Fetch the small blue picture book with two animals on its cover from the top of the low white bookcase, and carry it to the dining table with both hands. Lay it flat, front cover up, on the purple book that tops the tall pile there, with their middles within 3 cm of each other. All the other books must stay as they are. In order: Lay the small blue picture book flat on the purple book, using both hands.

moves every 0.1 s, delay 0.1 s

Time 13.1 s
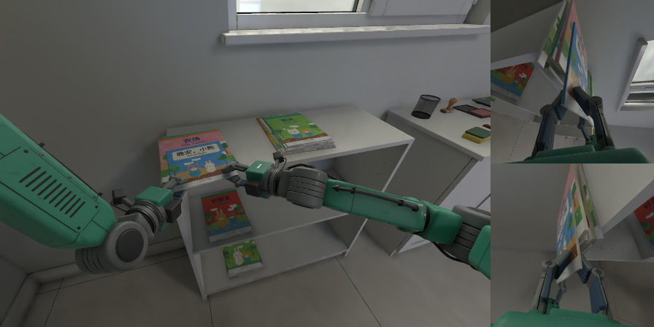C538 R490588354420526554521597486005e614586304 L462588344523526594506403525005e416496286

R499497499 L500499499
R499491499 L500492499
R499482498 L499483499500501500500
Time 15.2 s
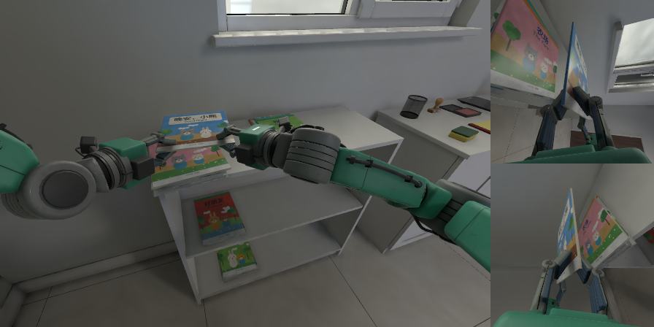C538 R490559350430526567519597482005e607578314 L461560344539525589509403524005e406475266

R505498500 B526468433
L504498500500500502500 B528465426
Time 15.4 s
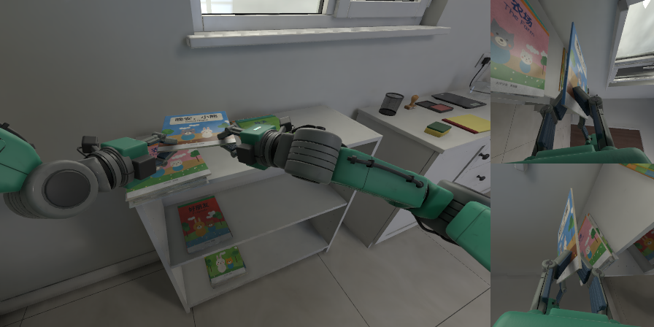C538 R490559351430526566519597482005e608578314 L461560345539525589509403524005e407475266

L502498499 B529463422
B530462420
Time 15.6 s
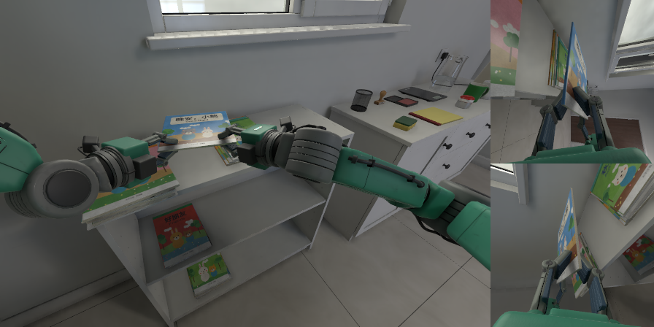C538 R490559351430526566519597482005e611578312 L461559344538526589510403524005e409474270

B529463422
B528465426
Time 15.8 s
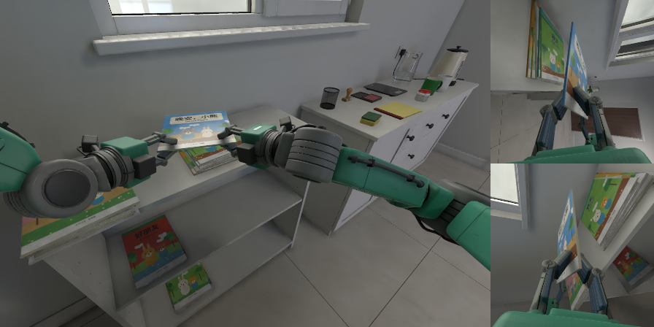C538 R490559350430526566519597482005e606578313 L461559344539526589510403524005e405474265

B525469434
B522474443
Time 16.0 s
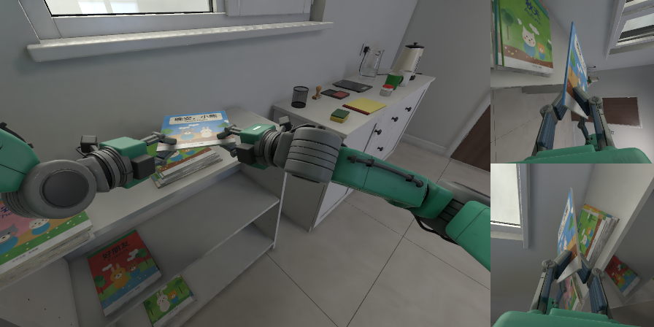C538 R490559350430526566519597482005e605578313 L460560344539526588510403524005e404474264

B517479455
B513485467
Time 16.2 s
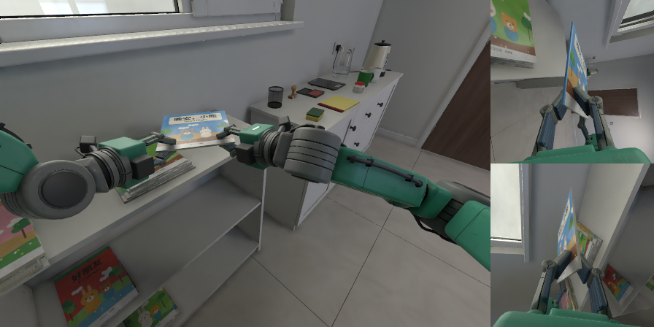C538 R489559350429526566518597482005e604578313 L460559344539526588510403524005e403474264

B507492482
B503497493
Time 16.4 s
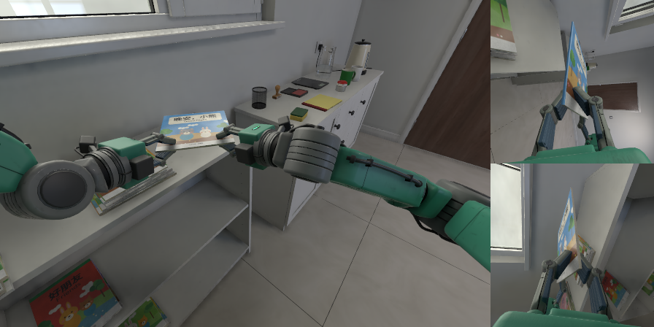C538 R489559350429526566518597482005e604578313 L460559344539526588510403524005e402475264

B503499498
B506497497
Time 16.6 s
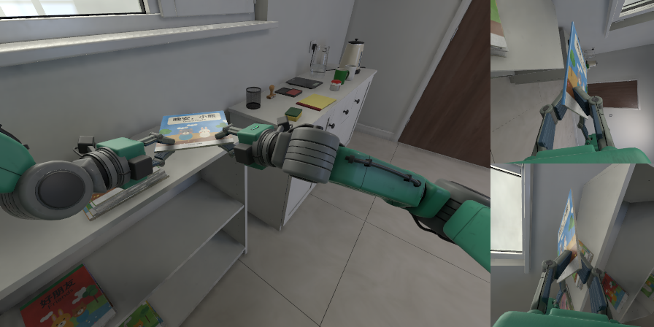C538 R488559350429526566518597482005e603578313 L459559344539526589510403524005e401475264

B510495494
B514492491
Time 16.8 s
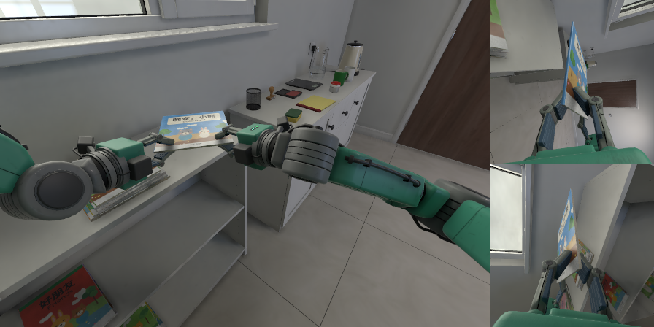C538 R489559350430526566519597483005e604578314 L460559344539525589509403524005e403475265

B518490488
B521488486
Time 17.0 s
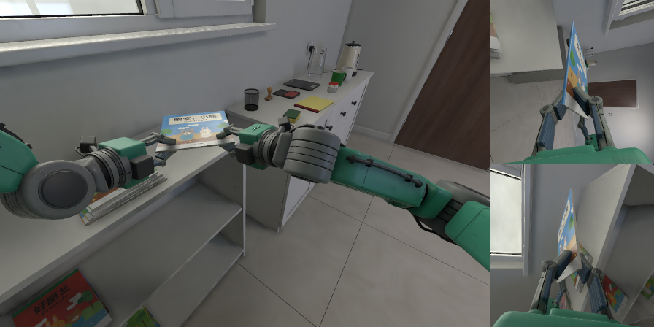C538 R490559350430526566519597482005e606578314 L460559344539526589509403524005e405475265

B525487483
B528485481
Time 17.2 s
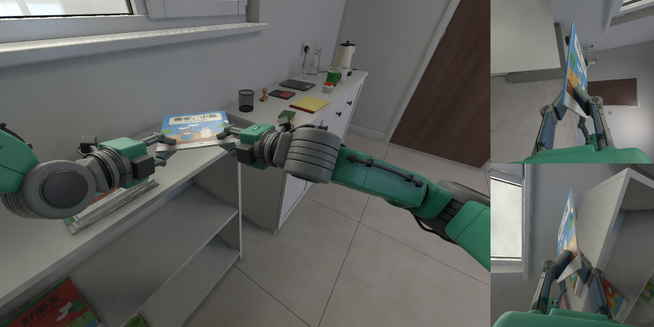C538 R489559350430526566519597482005e606578314 L460559344539526589509403524005e404475265

B531484479
B534482477
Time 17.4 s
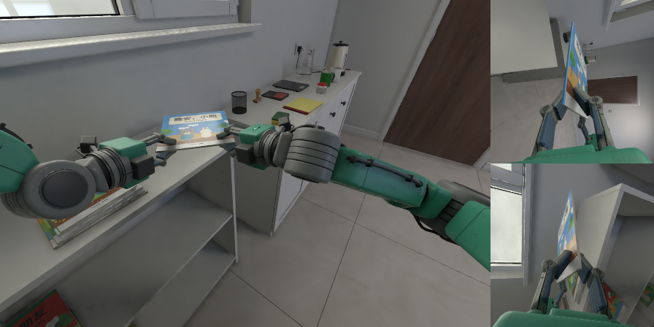C538 R489559350430526566519597482005e606578314 L460559344539526589510403524005e404475265

B538480474
B541477472
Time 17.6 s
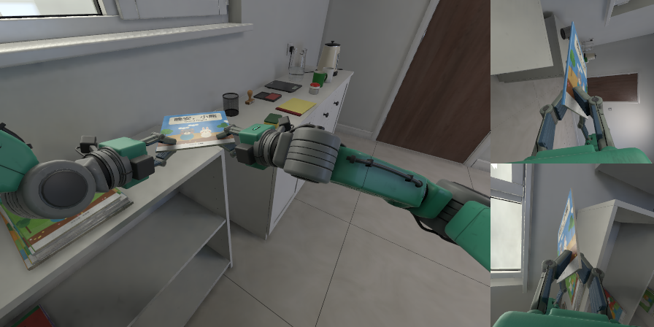C538 R489559350430526566519597482005e606578314 L460559344539526589510403524005e404475265

B544476470
B547474468
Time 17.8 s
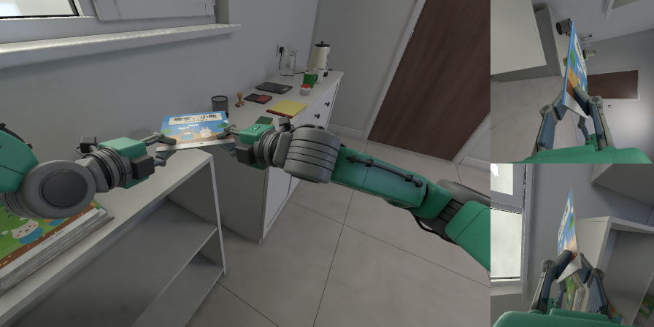C538 R490559350430526566519597482005e606578314 L460559344539526589509403524005e405475265

B549473466
B551471464
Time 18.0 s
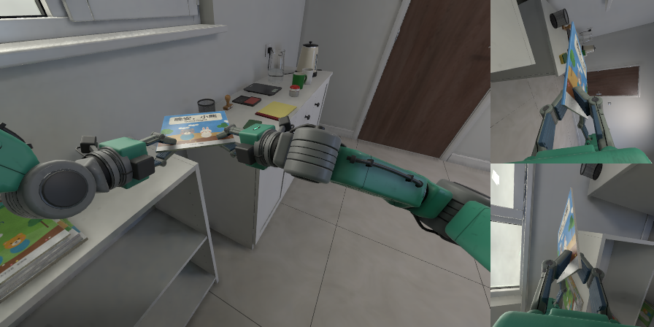C538 R490559350430526566519597482005e606578314 L460559344539526589509403524005e405475265

B554470463
B557469461
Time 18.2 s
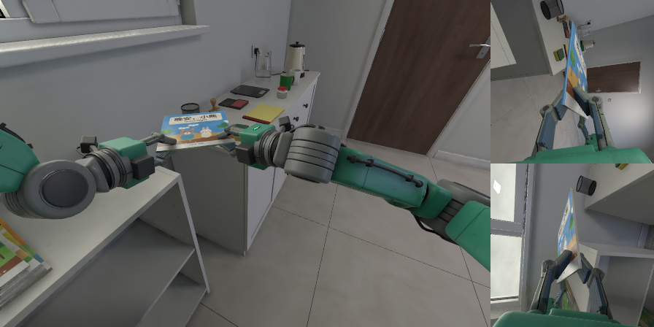C538 R490559350430526566519597482005e606578313 L461559344539526588509403524005e405475265

B558468460
B560466458
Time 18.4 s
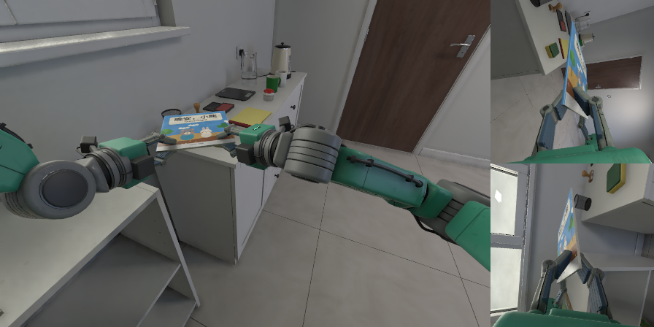C538 R490559350430526566519597482005e606578314 L460559344539526589509403524005e404475265

B562465457
B564464456
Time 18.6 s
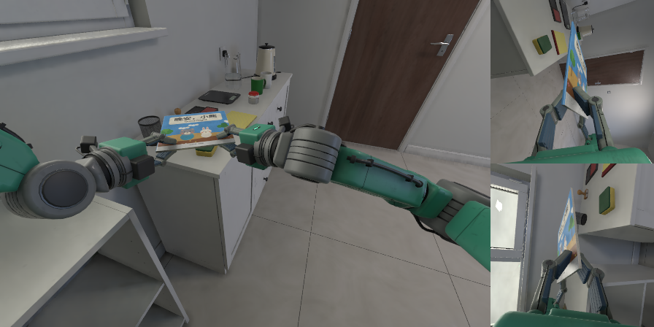C538 R490559350430526566519597482005e606578314 L461559344539526588509403524005e405475265

B565463455
B566462454
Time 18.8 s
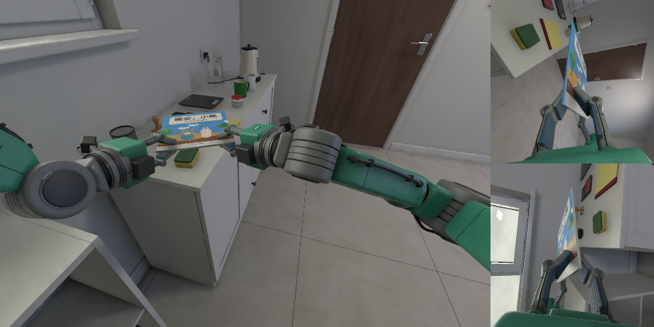C538 R490559350430526566519597482005e606578313 L461559344539526588509403524005e405475265

B567462454
B569462453
